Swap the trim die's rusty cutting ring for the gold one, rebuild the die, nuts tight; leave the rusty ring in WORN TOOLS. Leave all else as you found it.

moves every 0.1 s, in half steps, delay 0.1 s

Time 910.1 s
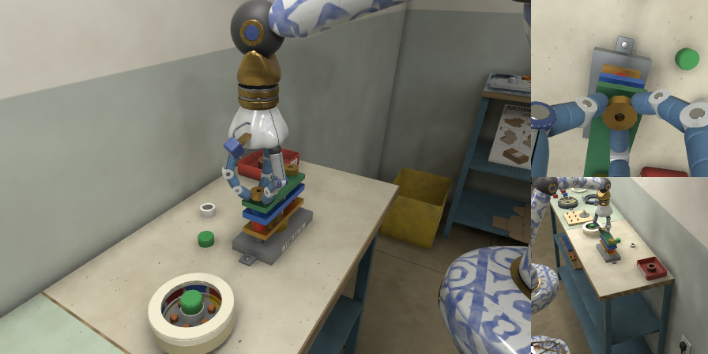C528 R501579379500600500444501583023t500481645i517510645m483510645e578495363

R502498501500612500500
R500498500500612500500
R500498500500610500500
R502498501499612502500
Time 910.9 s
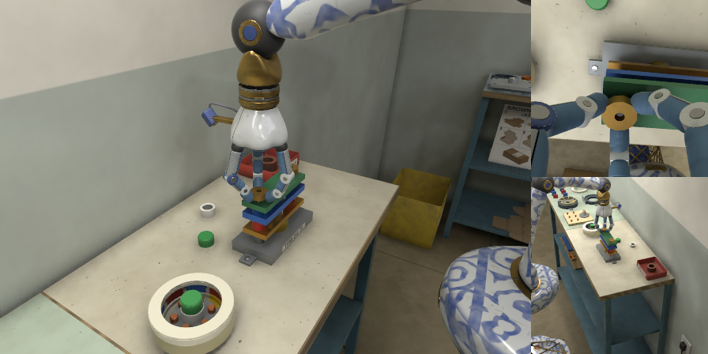C528 R500579379500600500588500547023t500481645i517510645m483510645e576495355

R502498501500542500500t500499500i501500500m499500500
R500498500500518500500t500499500i501501500m499501500
Rt500499500i501502500m499501500
R500500500500500500500t500499500i501502500m499501500
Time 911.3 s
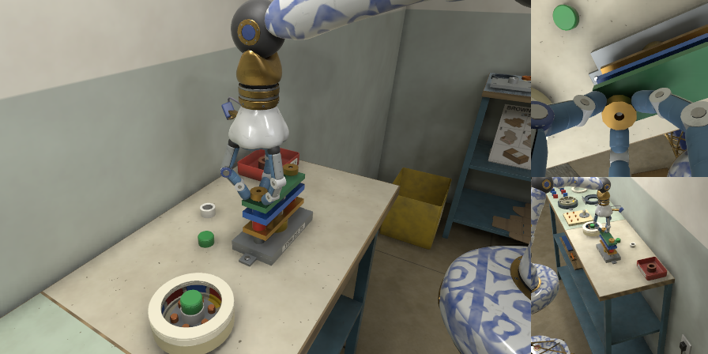C528 R501579379500600500599500510027t500478646i519510646m482511646e575496354

Rt500497499i503502499m497501499
Ri502501500
Rt500497500i502501500m497501500
Rt500498501i502501501m498501501
Rt500498501m498501501
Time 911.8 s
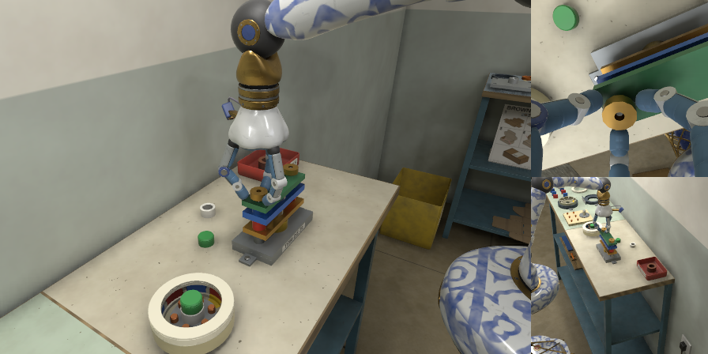C528 R501579379500600500599500510034t500475646i522512646m478512645e575496354

R502498501500496500500t500498501i502501501m498501501
R502496501500470500500
R500496500500440500500
R500498500503414499500
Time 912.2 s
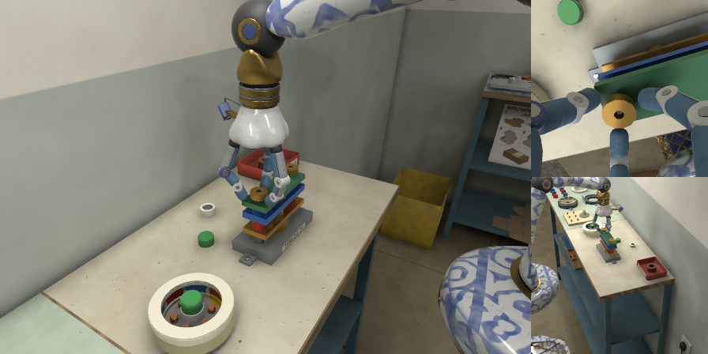C528 R501579379500600500597500525038t500473647i523513647m477513646e576495354

R500500500501398498500
R500500500500392500500
R499500502500388500500
R500498500500388500500
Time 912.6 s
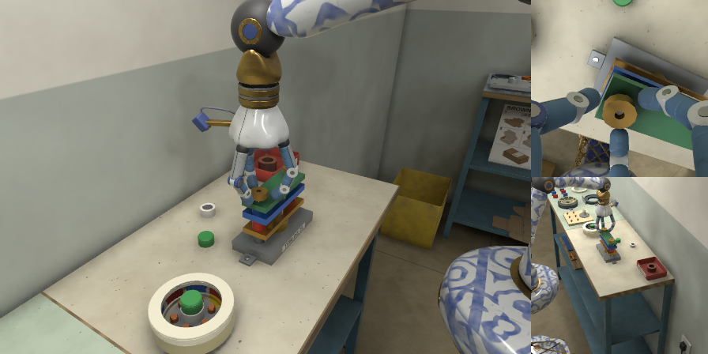C528 R501579379500600500553500585038t500473647i523513647m476513646e577495357

R500498500501388498500
R502500501501390498500
R500500500500390500500
R500500500500390500500
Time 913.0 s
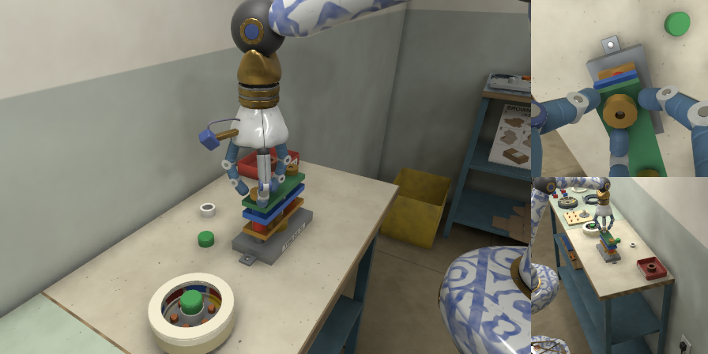C528 R501579379500600500472500596038t500473647i523513647m476513646e578494361

R500500500501390498500
R500500500501388498500
R500500500499388497500
R500498500499390497500
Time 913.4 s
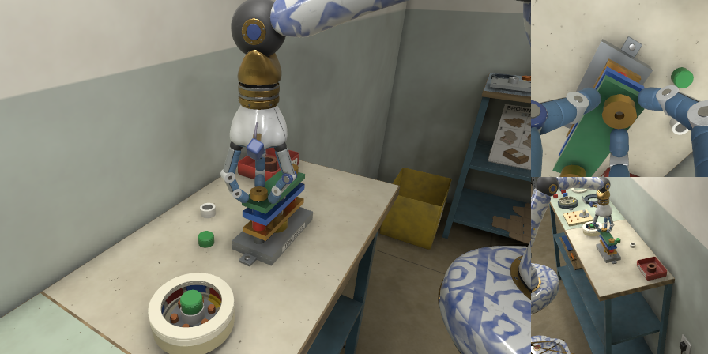C528 R501579379500600500410500543038t500473647i523513647m476513646e578494365

R500500500500390500500
R500500500500388500500
R500498500501388498500
R499500502501390498500
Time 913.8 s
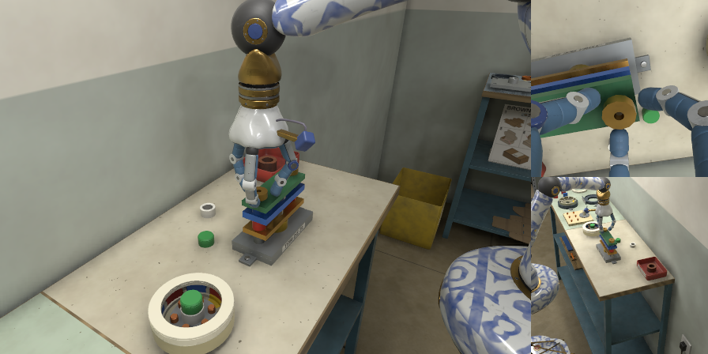C528 R501579379500600500407500462038t500473647i523513647m476513646e579495369

R500500500500390500500
R500500500500388500500
R500500500501388498500
R500500500501388498500
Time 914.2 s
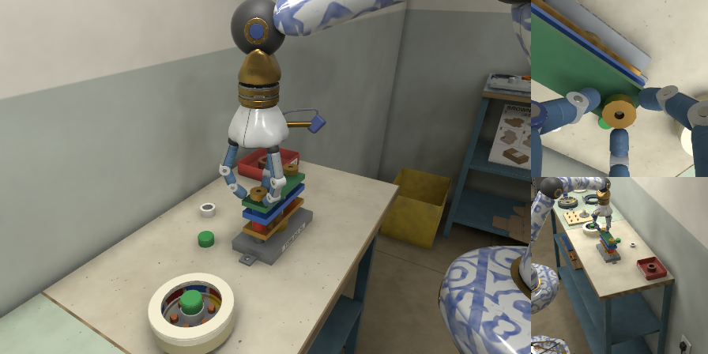C528 R501579379500600500466500406038t500473647i523513647m476513646e579495373

R500500500500390500500
R502500501500388500500
R502500501501390498500
R500502500501388498500
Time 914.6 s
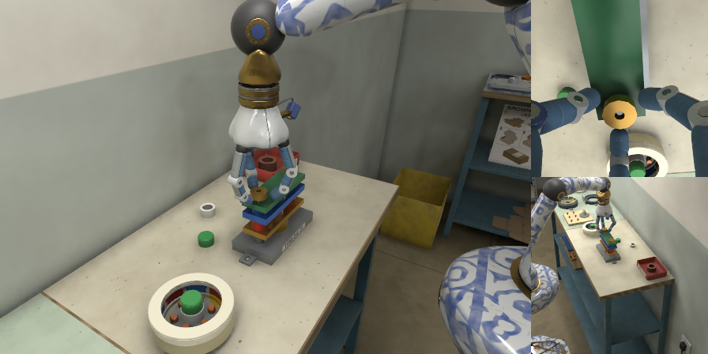C528 R501579379500600500547500412038t500473647i523513647m476513646e580496377

R500502500500396500500t500503500i497498500m502499500
R500500500500424500500t500505500i495497500m504498500
R500500500500458500500t500505500m504498500
R500500500500482500500t500505500i496498500m504498500
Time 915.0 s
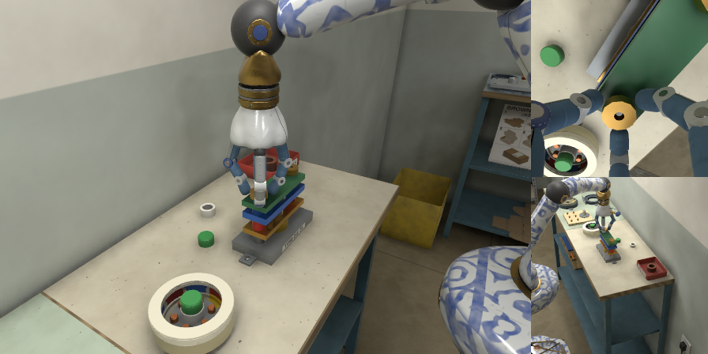C528 R501579379500600500591500458032t500476647i520512647m479512647e580498381

R500500500t500505498i494496497m506497498
Rt500513494i483490491m516491492
Rt500515493i481489489m518490490
R500498500500504500500t500513494i482490490m516490491
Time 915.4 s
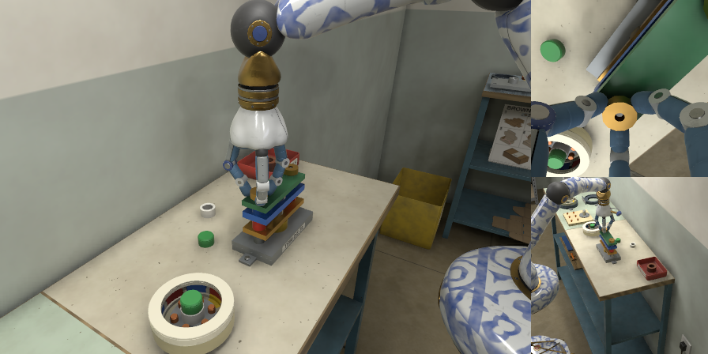C528 R501579379500600500593500462024t500480646i517510646m483510646e580498382

R500498500500530500500
R500498500500560500500i483490491
R500498500499586502500t500512495i484491492m515491493
R500498500499602502500i483491491m515490492
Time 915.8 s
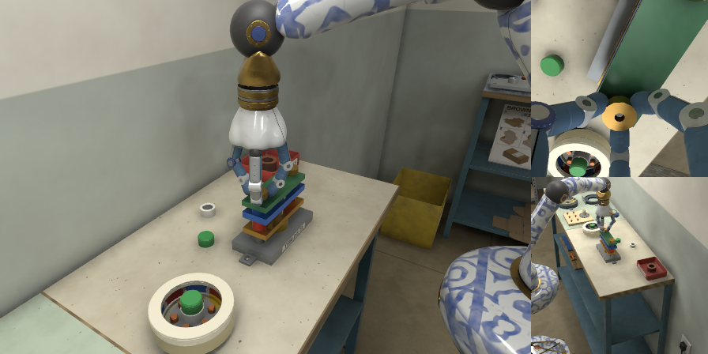C528 R501579379500600500577500436024t500481646i517510646m483510646e580498380

R500498500499610502500t500514493i480489489m517489490
R500498500500612500500t500515493i479489488m519488489
R500498500500610500500
R500498500500610500500m518489489
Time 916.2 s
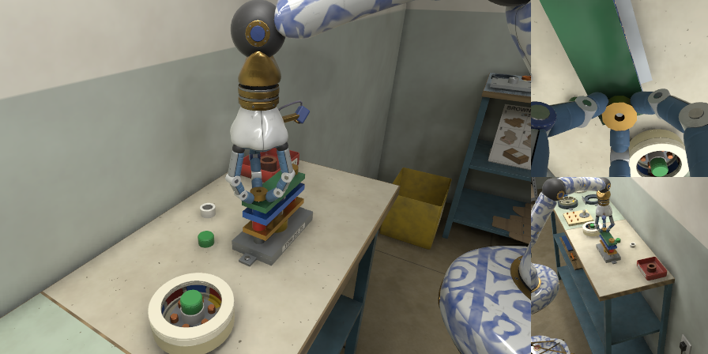C528 R501579379500600500506500400023t500481646i517509646m483510646e580496376

R500498500499612502500t500514493i480489489m517489490
R500498500499612502500i481490489
R500498500500612500500i481490490m516490491
R500498500500612500500
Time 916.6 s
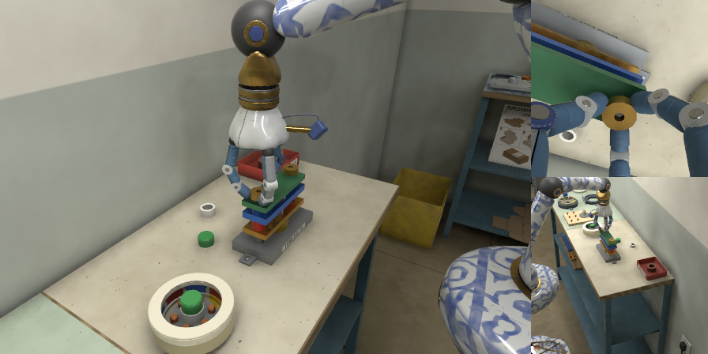C528 R501579379500600500430500429023t500480646i517509646m483510646e579495371

R500498500499610502500
R500498500499610502500
R500498500500612500500
R500498500500612500500
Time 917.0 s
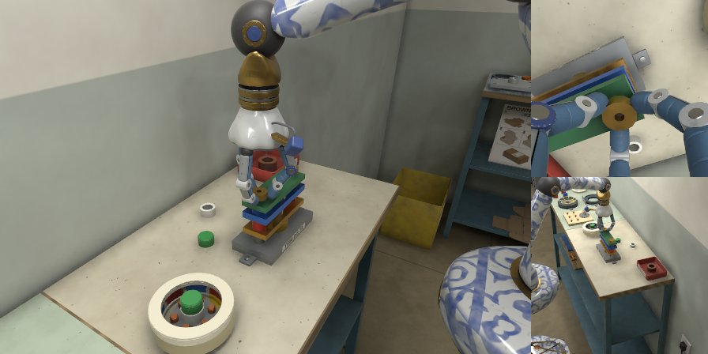C528 R501579379500600500400500504023t500480646i517509646m483510646e579495368

R502498501499612502500
R502498501499612502500
R500498500500612500500
R500498500500610500500
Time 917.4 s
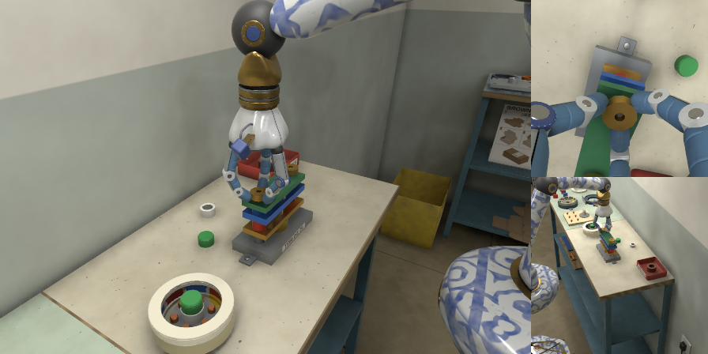C528 R501579379500600499436500577023t500481646i517509646m483510646e578494364

R502498501502610501500
R502498501500612500500t500513494m516489491
R502498501499612502500
R502498501499612502500
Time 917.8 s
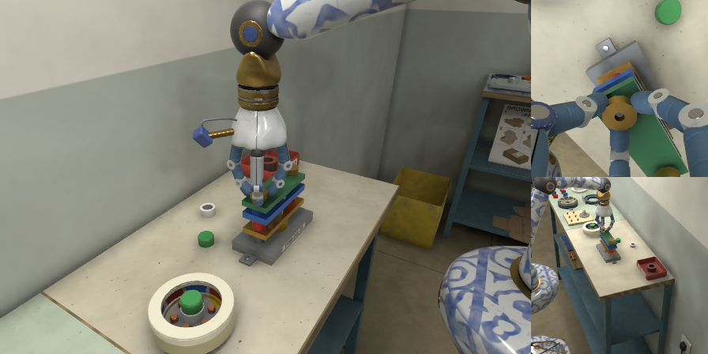C528 R500579379500600500514500599023t500480646i517509646m483510646e577495360

R501498498500610500500
R500498500500612500500i482491490m515490491
R503498499500612500500
R503498499500606500500t500510496i487493493m512492494
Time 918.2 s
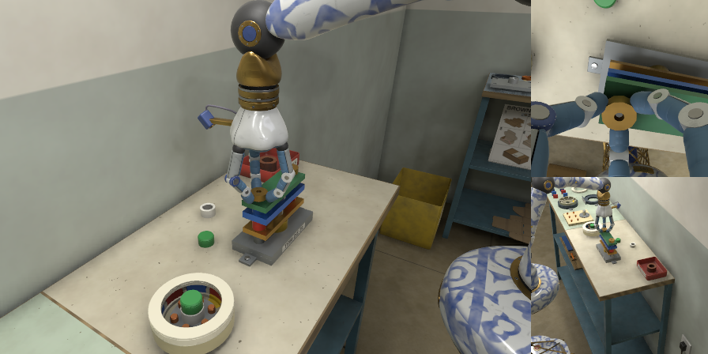C528 R500579379500600500583500556023t500480646i517509646m483510646e576495356

R500498500500576500500t500503499i495498498m504497498
R500498500500542500500t500500499i500501500m500501500
R500498500500518500500t500499500i501501500m499501500
Rt500499500i501501500m498501500
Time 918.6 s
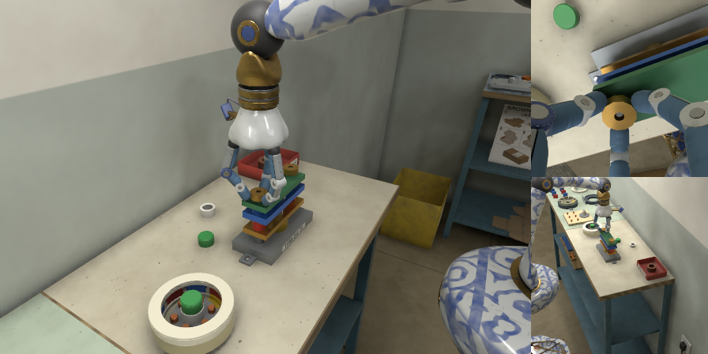C528 R501579379500600500599500511027t500479646i519510647m482511646e575496353

Rt500498500i501501500
Rt500495500i504503500m496502500
Rt500495500m496502500
hold
hold
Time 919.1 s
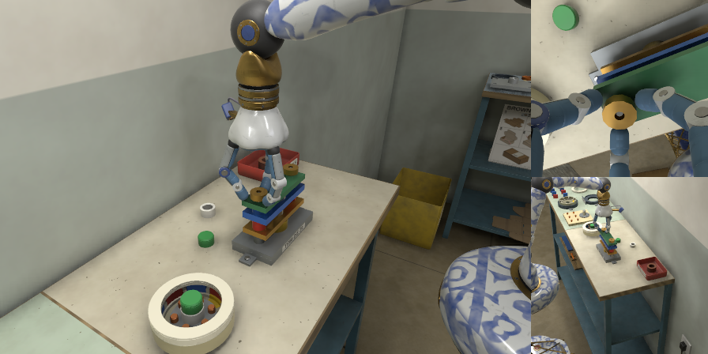C528 R501579379500600500599500510035t500474646i522512647m478513646e575496353

Ri501501500
R502500501500496500500
R502498501500470500500
R500498500500440500500
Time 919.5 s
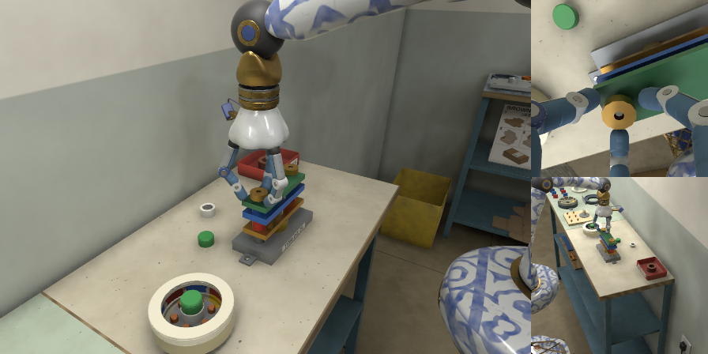C528 R501579379500600500599500514039t500473646i524514647m477513646e575496353

R500498500500414500500
R500498500500398500500
R500500500502390501500
R500500500501390498500
